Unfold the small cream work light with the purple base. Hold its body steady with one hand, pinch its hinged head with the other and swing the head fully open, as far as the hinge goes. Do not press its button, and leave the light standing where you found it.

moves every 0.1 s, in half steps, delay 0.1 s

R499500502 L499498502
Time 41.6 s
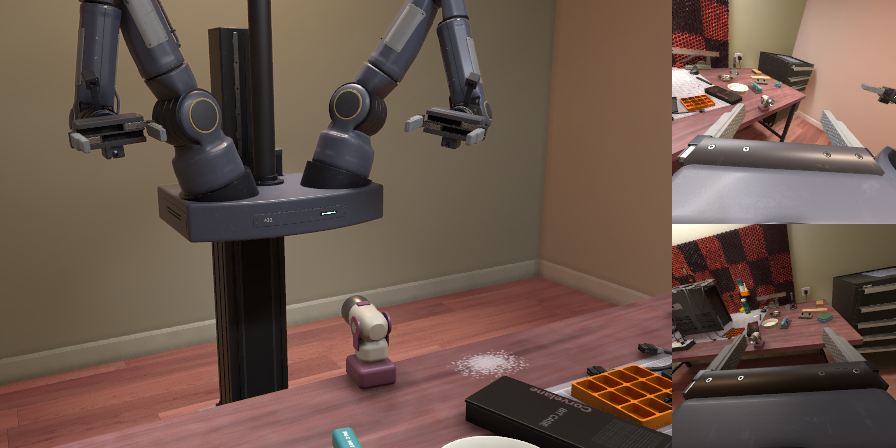C514 R417535510554507416416509447110e394453569 L546537557456507410411483542110e558460636

R499502502 L499502502
R499512502e500512500 L499512502e500514500
R499526502e502526501 L499526502e500528500
R500538500e500540500 L499538502e500540500
R500548500e494548491 L499548502e507546497
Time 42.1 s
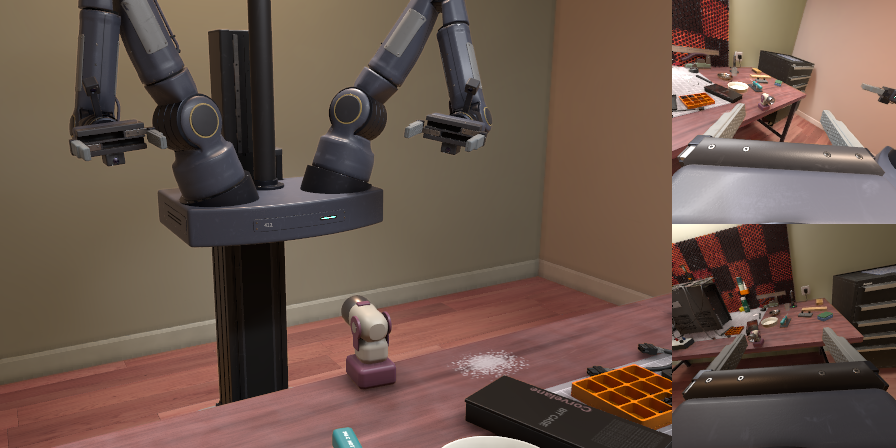C514 R417539510554507416416509447110e394456568 L546541557456507410411483542110e558463636

R499550502e490550489 L500552500e509550494
R499546502e496546495 L500546500e505546496
R499542502e500544500 L501542503e500542500
R499542502e502542501 L501540503e499542502
R499542502e500542500 L499542502e499542502
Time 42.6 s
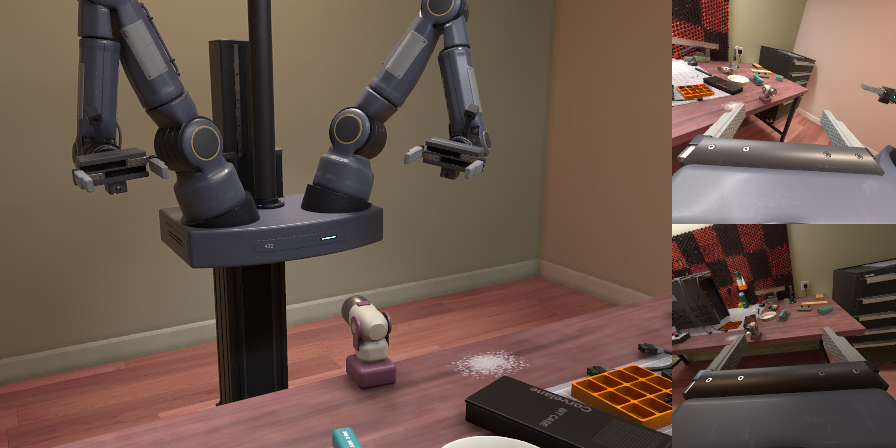C514 R416551510554507416416509447110e392468566 L546553557456507410411483542110e560475635

R501542503e500542500 L499542502e500542500
R499542502e500542500 L499542502e500542500
R499540502e501542503 L499540502e499542502
R500540500e500542500 L499540502e500542500
R499542502e500542500 L499542502e500542500
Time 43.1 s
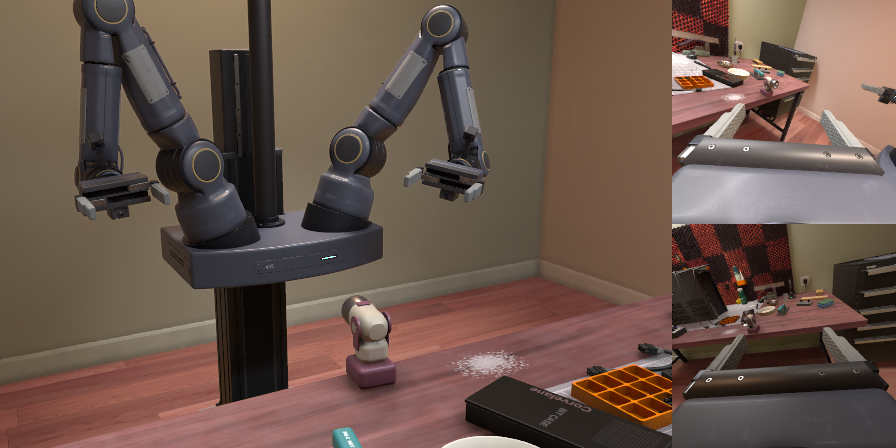C514 R416562510554507416416509447110e392479566 L546564557456507410411483542110e560486635

R499542502e502542501 L500540500e498542499
R499540502e502542504 L500540500e497542501
R502536501e508538510 L499536502e492540505
R500524500e514528518 L499524502e487530509
R499510502e510514514 L499510502e491516506
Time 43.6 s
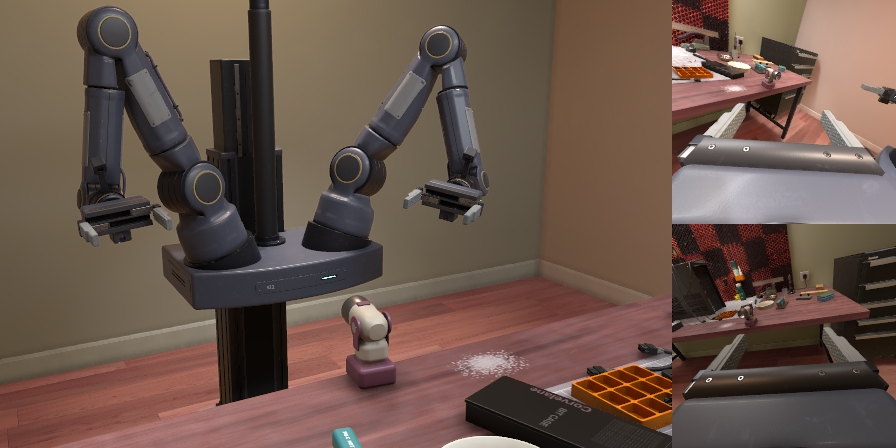C514 R417573510554507416416509447110e393490567 L546575557456507410411483542110e559497635

hold
hold
hold
hold
R505500496500498500474 L496498495500502496460
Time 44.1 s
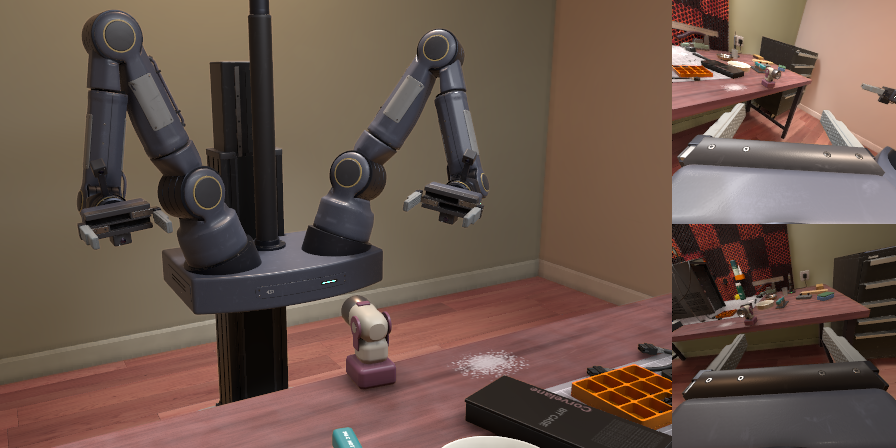C514 R417573510554507416416509447110e394492569 L546575557456507410411483542110e558499636

R512498489499494502500 L491496487499508490460
R522498476501488503500 L480494476497514479460
R533498466501484506500 L473494464496520472500
R539498461501482506500 L470492458497522467500
R539498461500480504500 L470492458497522467470
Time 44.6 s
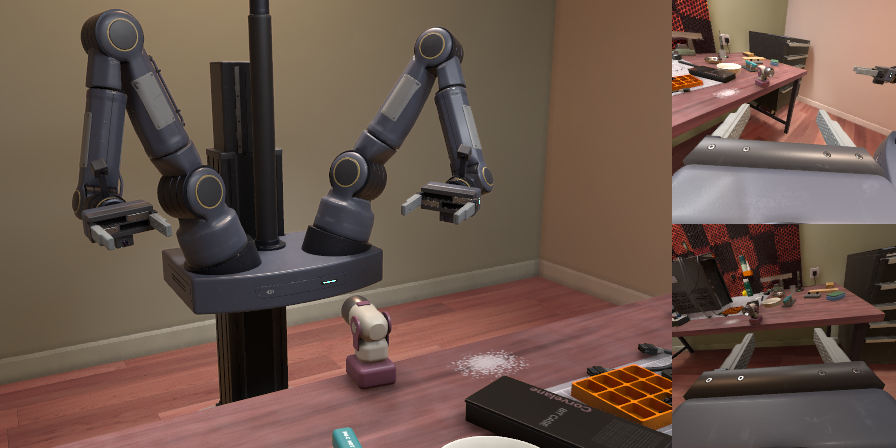C514 R422573504561509421421507439084e394492568 L542574551448513416415498552089e557498635

R538498462500480504500 L472492459497522467500
R538498462500480507500 L472492459497522467500
R539498463500482507500 L472492459495522466500
R539498463501482506500 L472492459495524466500
R539498461501480506500 L472494459497524467500
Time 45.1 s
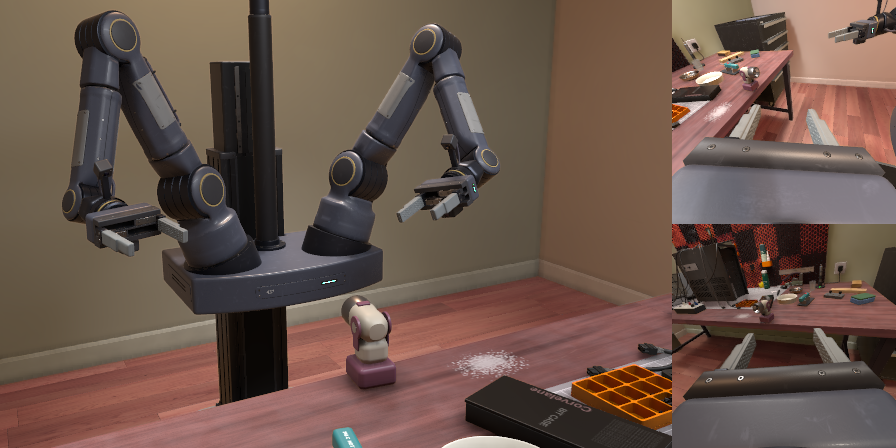C514 R433573494573513433432503426084e393493565 L535572539438528427430523568066e554497631

R538498462500480504500 L473494460497522467500
R539500463500480504500 L473494460497522467500
R537500464500482504500 L474494458497522467500
R537500464500482507500 L474494458495522466500
R538500465500482507500 L476494459495522466500
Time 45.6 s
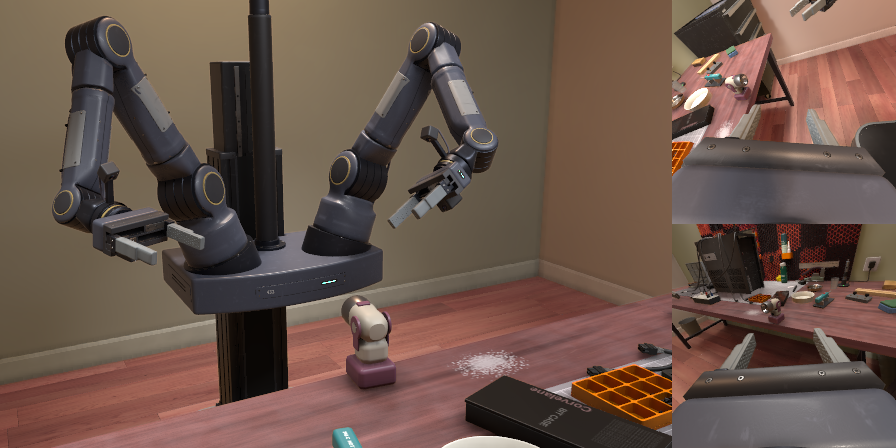C514 R443573484583516447446501416084e392497557 L528571528435545439456542579066e553497625

R539500463501480506500 L476494459497522467500
R538500465500480504500 L476496459497522467500
R538502465500482504500 L476496459497522467500
R538502465501482506500 L477496457497522467500
R537502467501482506500 L479496458496522469500
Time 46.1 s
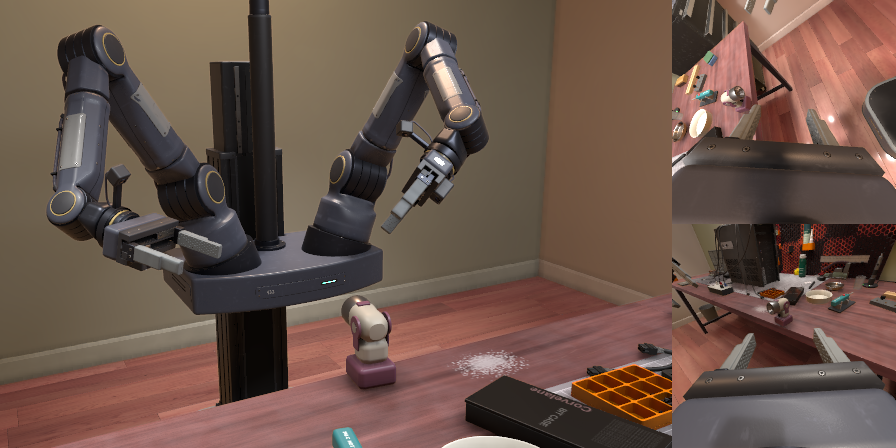C514 R453574474590521463462499408084e392501547 L522570517440563451487553584066e549497616

R540502466499480506500 L477496457496524469500
R540502466499480506500 L480496457495524466500
R540504466501482506500 L480498457495522466500
R540504466501482506500 L480498457495522466500
R539504468500482504500 L480498457497522467500
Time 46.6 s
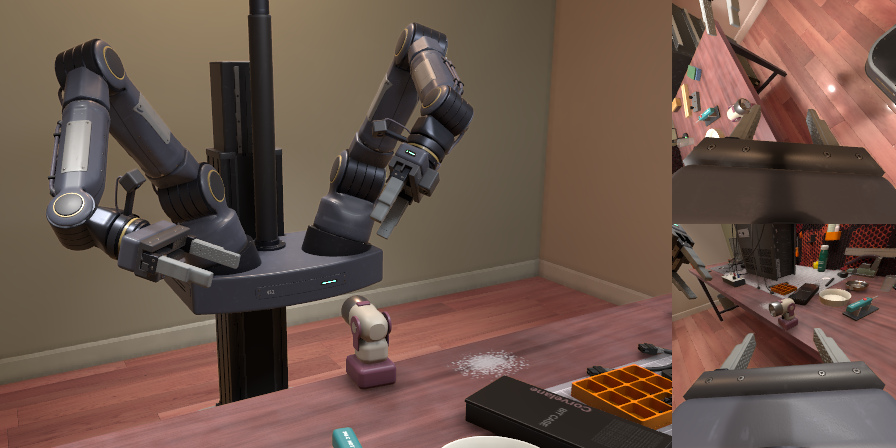C514 R463575464594526479479498402084e395508536 L516570505451577460521555581066e543498604

R539506468500480504500 L481498455497522467500
R541506469501482506500 L483500456497522467500
R542508470500482507500 L483500456495522466500
R541508472499482506500 L481500455495522466500
R540510471500482504500 L483502456496522469500
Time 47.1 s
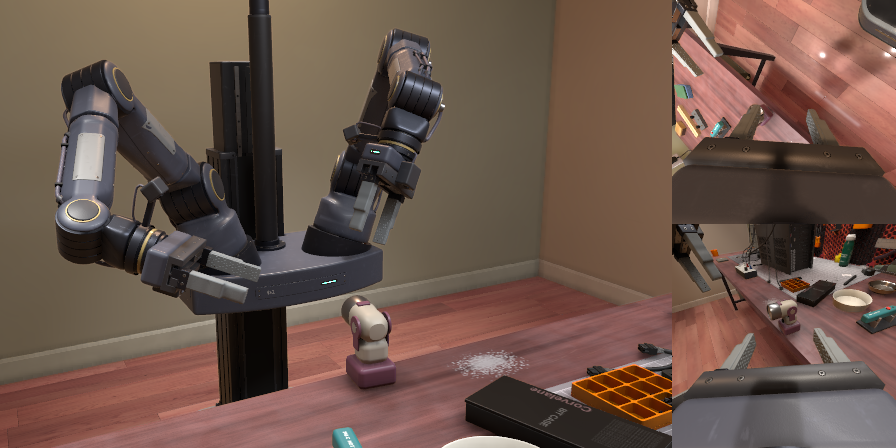C514 R474577456595531496497498400084e402516524 L511570492469589466552546572066e533501591

R541512472500480504500 L484504454496522469500
R543516473500480504500 L486506454495522466500
R543516477500482504500 L485506453495522466500
R543520480501482506500 L484510454497522467500
R542522482500482507500 L488512455497522467500
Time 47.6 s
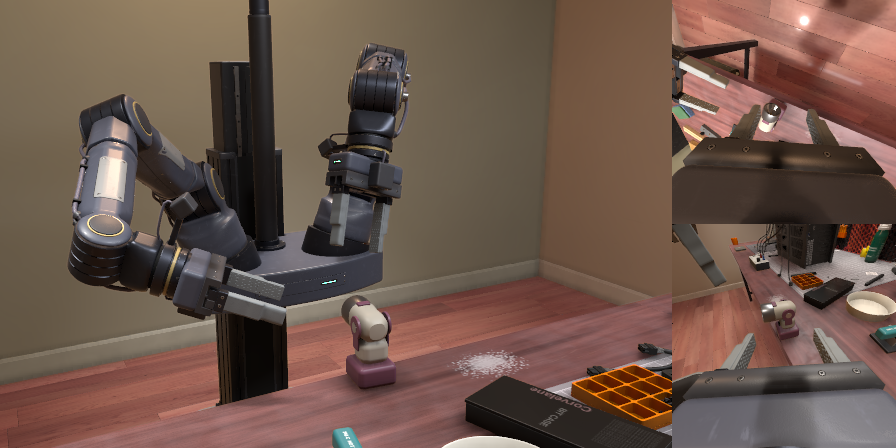C514 R484581448593535512514498401084e412530513 L507572480489594467576529558066e521508578

R545528485499480506500 L491518454495524466500
R541530490500482504500 L493522458496522469500
R535532496500484504500 L498526466496520472500
R528528504500486504500 L501528475497518475500
R519520507501490503500 L502520485496512481500
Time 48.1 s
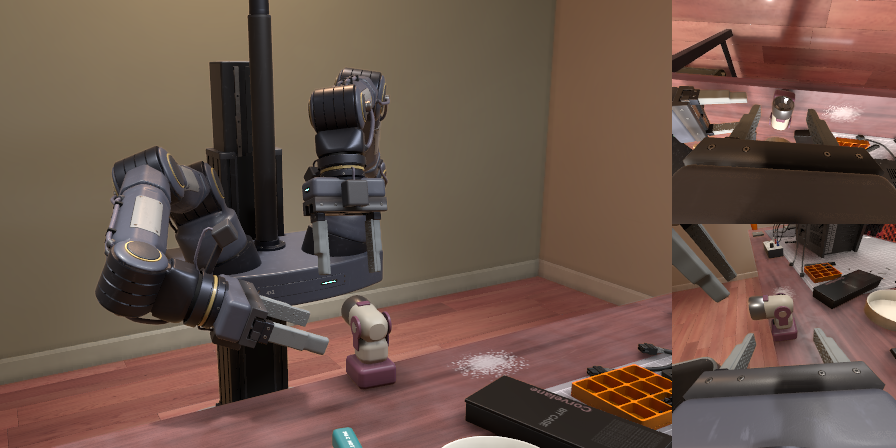C514 R495589445588540528530500405084e426549505 L505578468509593465591506541066e510519568

R512514507500494500500 L501514494497508489500
R506506506 L503504499
hold
R500496504499500502500
hold
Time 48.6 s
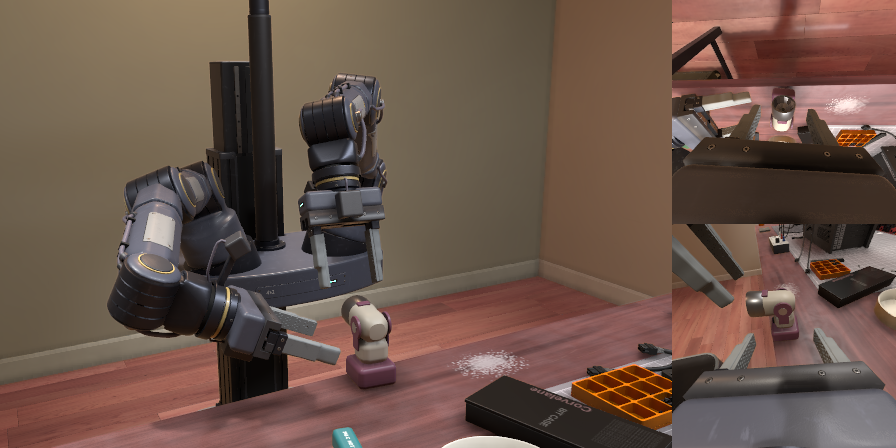C514 R497592445586540531534500406084e431557504 L506580467514592464593500536066e508521566

hold
hold
R501496506
L501498506
R501496506
hold
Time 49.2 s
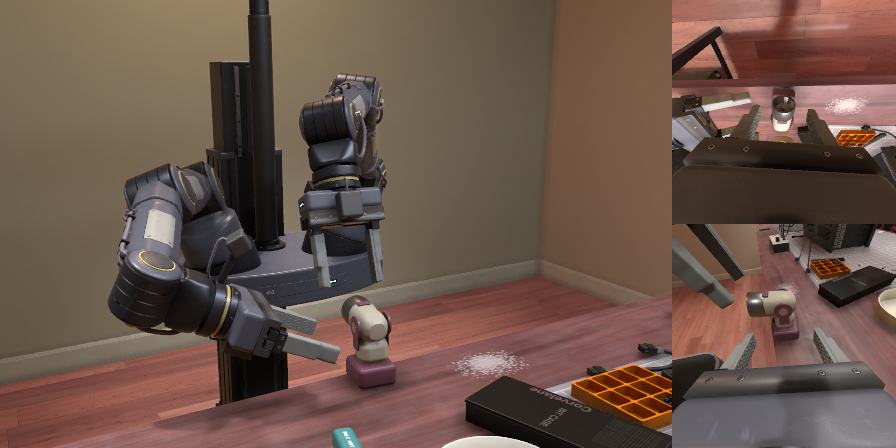C514 R497592446586541531534500406084e430556504 L506580467513592464593500536066e508521566

hold
R509506508 L501502503498500499500
R520514510500498500500 L500508500497500498500
R531524515 L502512497497500498500
R542532517 L503516495497500498500
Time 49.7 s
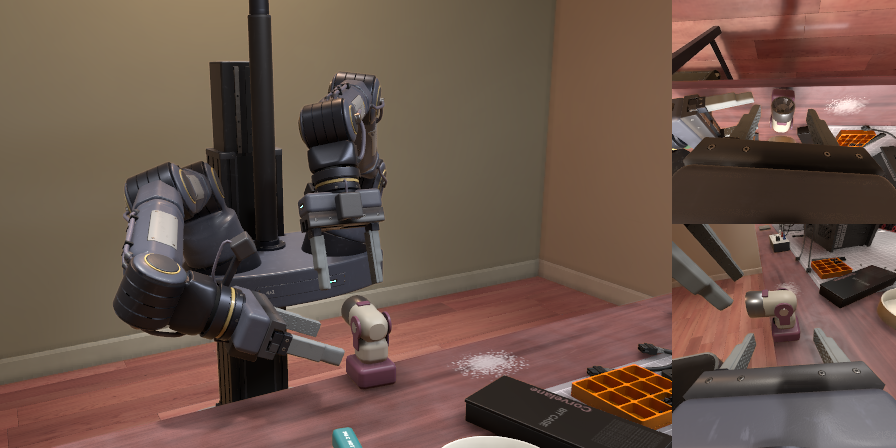C514 R499593446586541531534500406084e431556504 L506581467514592463593500536066e508521567

R547534520500498500500 L506520494494500499500
R547532520 L504520493494500499500
R539524517 L504518493494500499500
R533518516 L501518494
R523510512 L501520494497500498500
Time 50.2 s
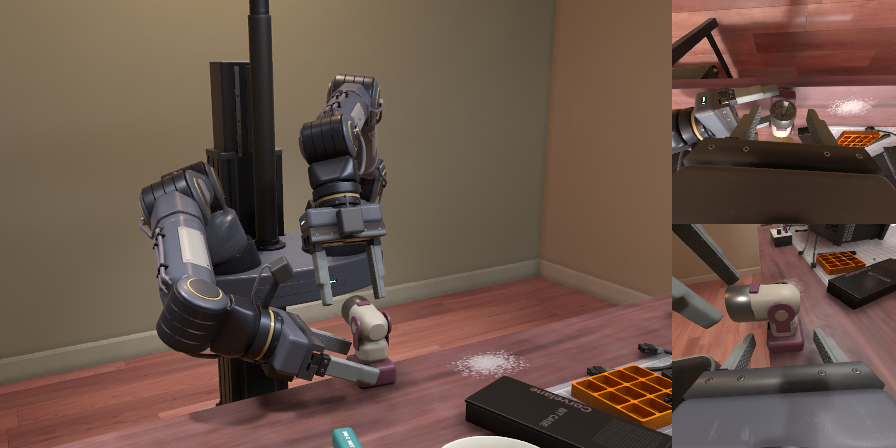C514 R509602450585541533536500407084e437559504 L507586464516590459593500536066e507522566

R514506508500500500460 L504520493
R506502506500500500460 L503516495
R502500504500500500460 L505510496499500502460
L503506499499500502460
R501496503498500499460 L503504499500500500460
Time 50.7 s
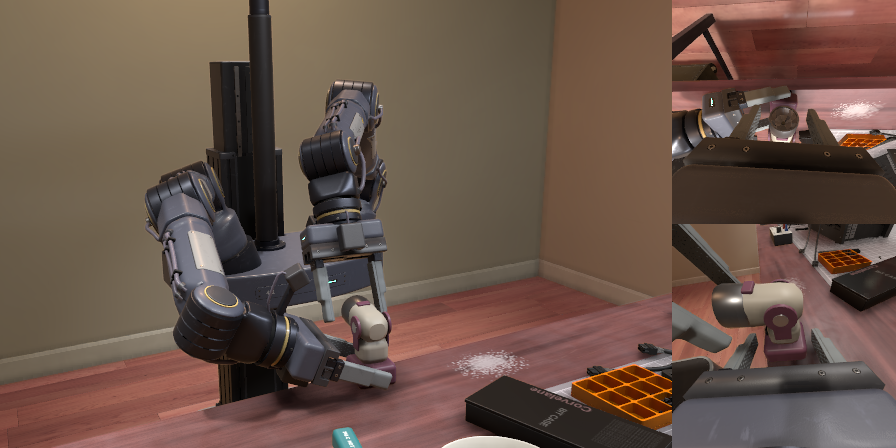C514 R513604451585541533536500407070e438560504 L507591462516589458593500536066e507524564

R500498504500500500460
R500498504500500500490 L501500503500500500460
R500498504500500500490 L501498503500500500460
R500498504500500500490 L501498503500500500490
L501498503500500500490
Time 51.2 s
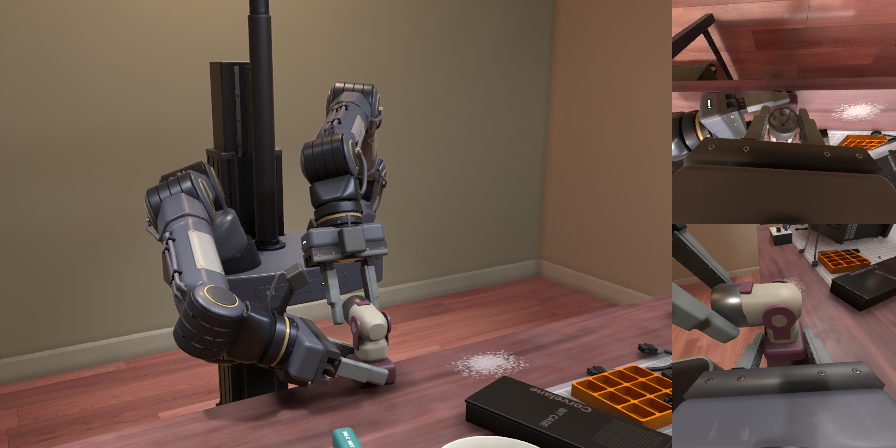C514 R513604451585541533536500407056e438560504 L507592462516589458593500536041e507525564

L501498503500500500490
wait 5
R501504503 L501494503498500499505
R501508503 L501490503
R500512504 L502480501496500500500
R500514504 L504470498492500497500
L504460493490500496500
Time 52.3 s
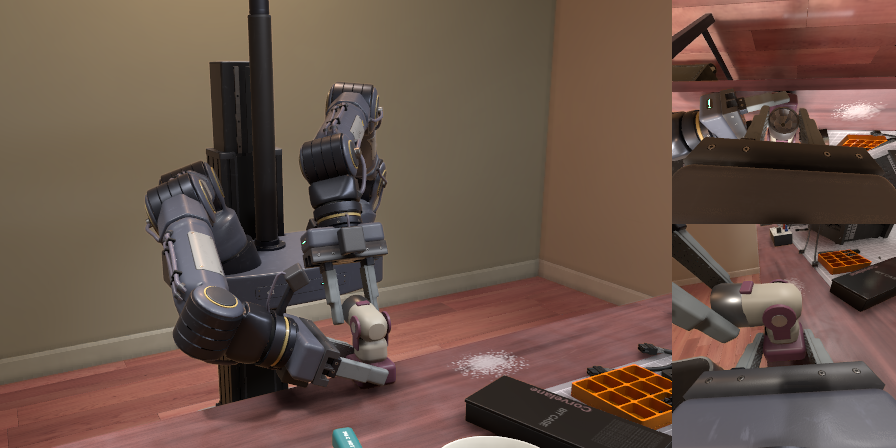C514 R513604451585540533536500407056e438560504 L507592462516589458593500536041e507525564

R499514506 L507458488490500496500
L508460484489500498500
R499512509 L510462480488500497500
R498512511 L510464476489500495500
R498510511 L513468472489500495500
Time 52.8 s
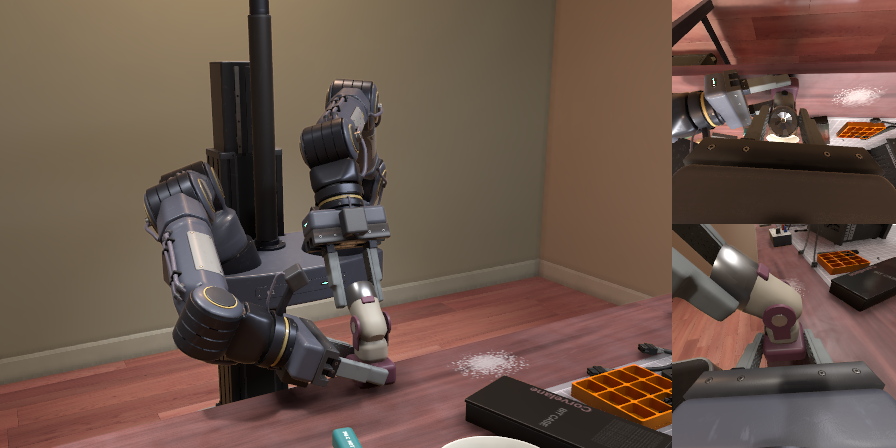C514 R513604451586540532535500406056e438560504 L509584459518586452593500536042e507524565

L515472469486498496500
R499508509 L515476469486498496500
R499508509 L515482469489500495500
R499506509 L514486471490500496500
R499506509 L513490475490498496500
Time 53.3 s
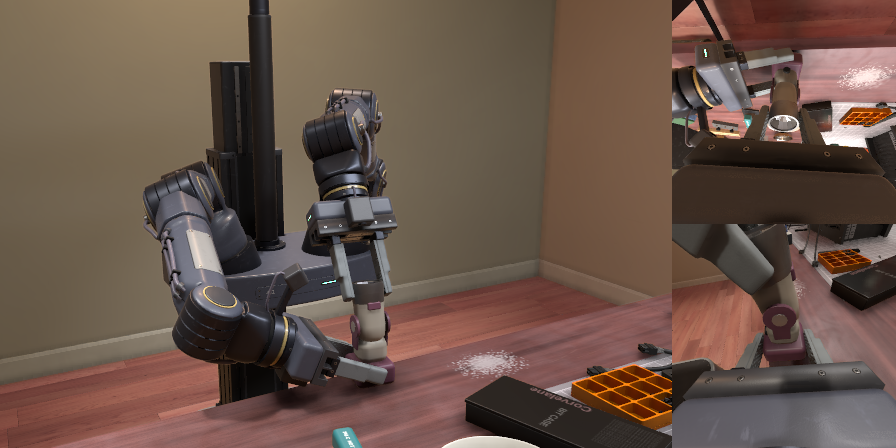C514 R513604452586540533535501406056e437559504 L511580452520582447594500535042e507529562

L511492479490498496500
L509494482
L508496486
L506496490494500499500
hold
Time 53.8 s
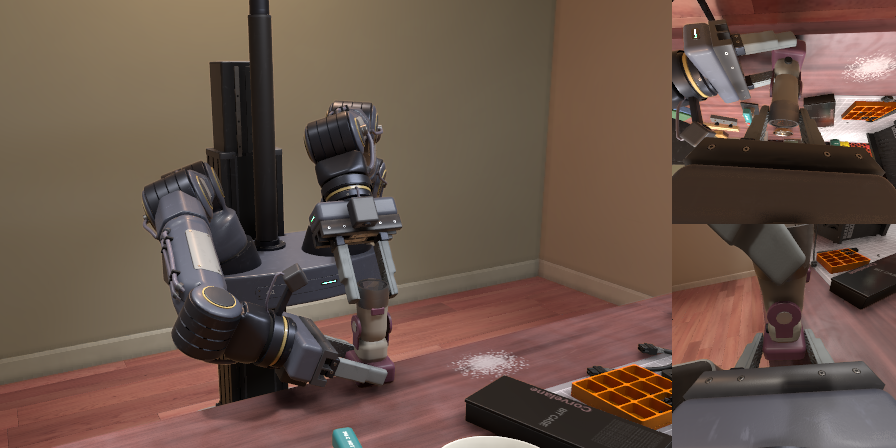C514 R513604452586540532534503406058e437559504 L513579448522580444593500536042e507534559

hold
R501502506 L503498502496498500500
R503500502493496500520 L503498507494496501500
R503498502 L503498507
hold
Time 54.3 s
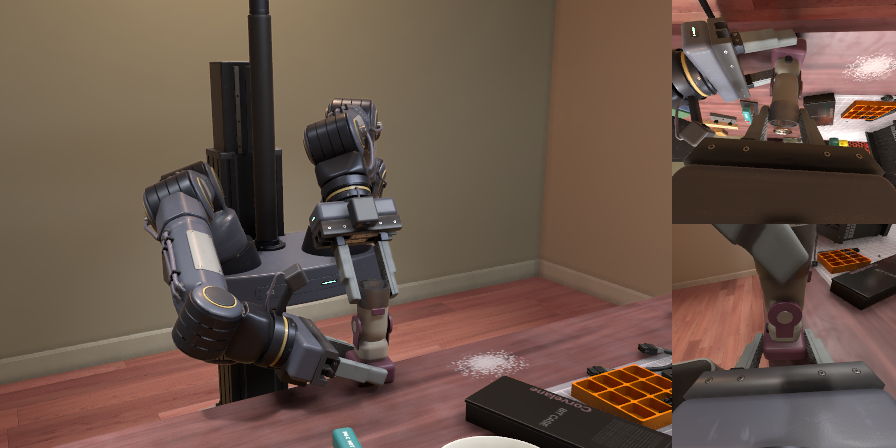C514 R513604452585540533535502406057e438559504 L513579448522579443593501537041e506532560

R501498503
hold
hold
R498496503 L499500506498500499500
R488492500 L497500508495502497500
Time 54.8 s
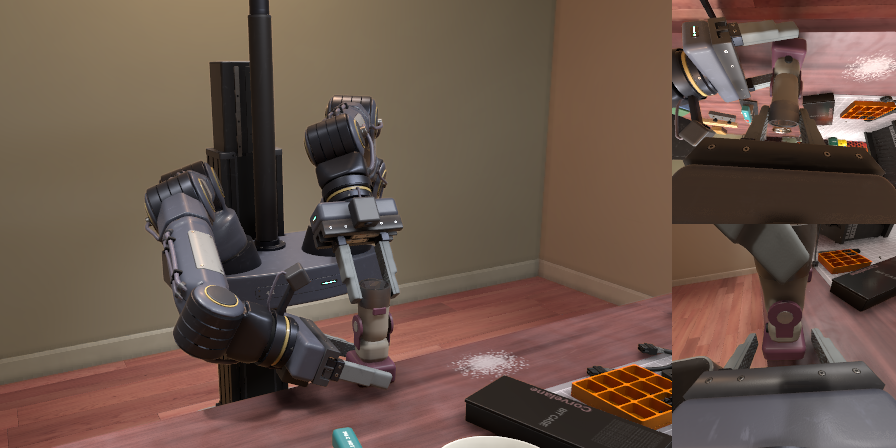C514 R513604452585541533536500407078e438560504 L513579448522579442593501538041e506531561

R474484493 L495500511493502496500
R451470484 L496500514490502496500
R432456476 L496500514490502496521
R424446474
R428444479 L499498506
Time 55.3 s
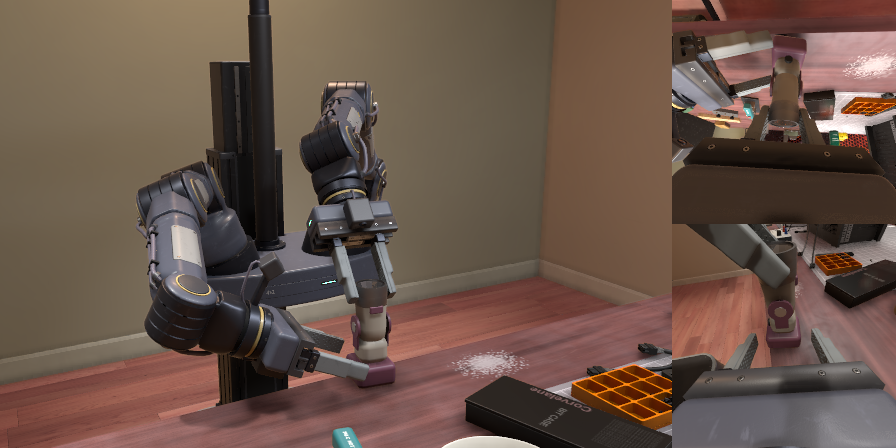C514 R504598448585541533536500407078e434560504 L512579450524573436593500536041e504524565

R448456489
R476476501
L500498504500500500500
hold
hold
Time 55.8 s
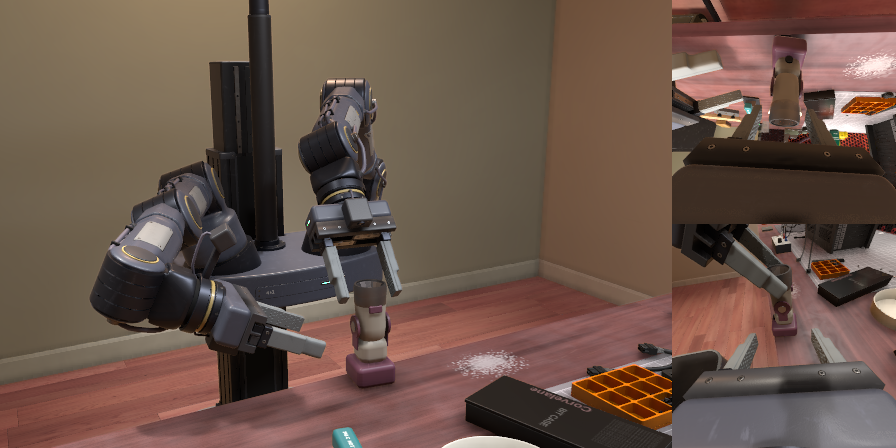C514 R493590444585541533536500407078e433566503 L512579450524573436593500536062e504523565

hold
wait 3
L498490511
L493476522
L487450539
L483430553
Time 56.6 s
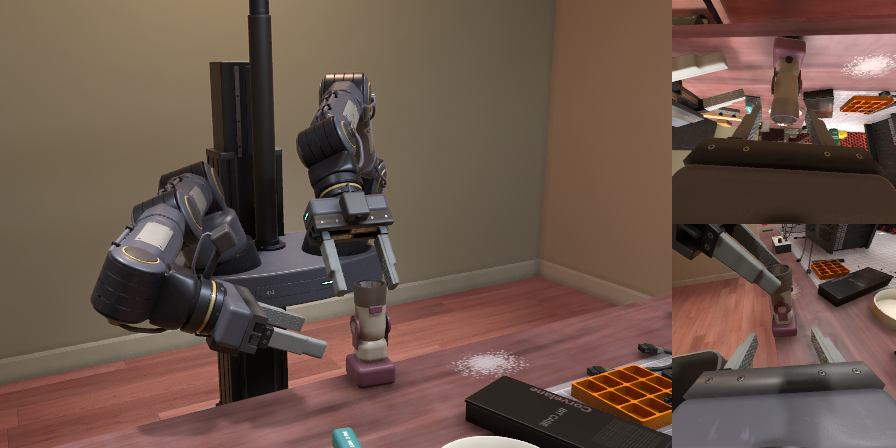C514 R493590444585541533536500407078e433566503 L511576453524573436593500536062e504520567

L480418558
L482420555
L488440538
L492458524
L497482512
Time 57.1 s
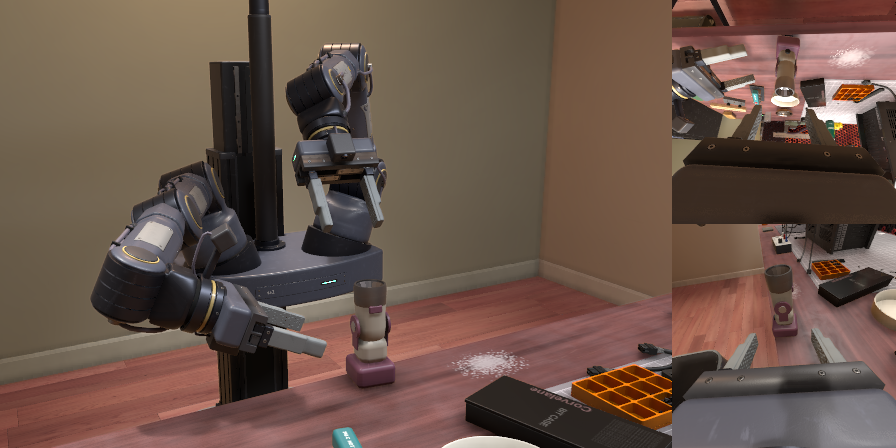C514 R493590444585541533536500407078e433566503 L506558465524573436593500536062e503507580

hold
hold
hold
hold
hold
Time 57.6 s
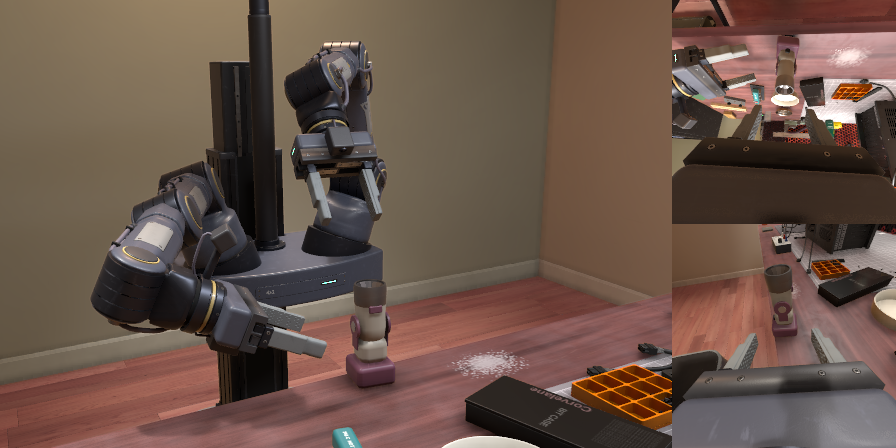C514 R493590444585541533536500407078e433566503 L506557466524573436593500536062e503506581

hold
hold
hold
hold
hold
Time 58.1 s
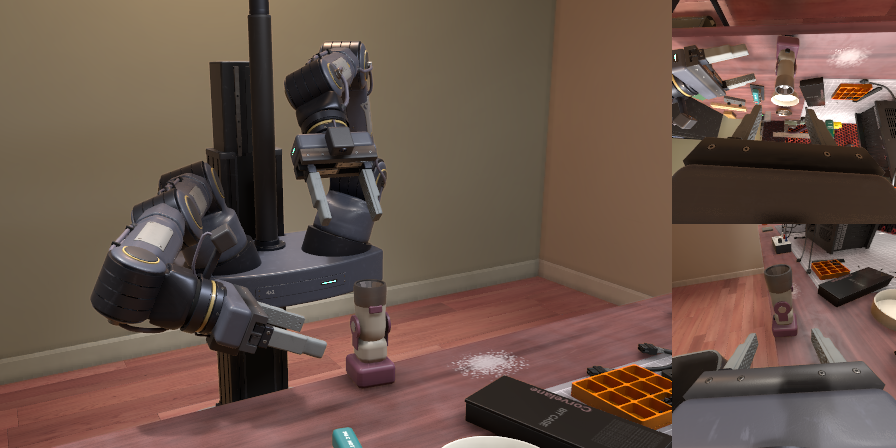C514 R493590444585541533536500407078e433566503 L506557465524573436593500536062e503506581

done
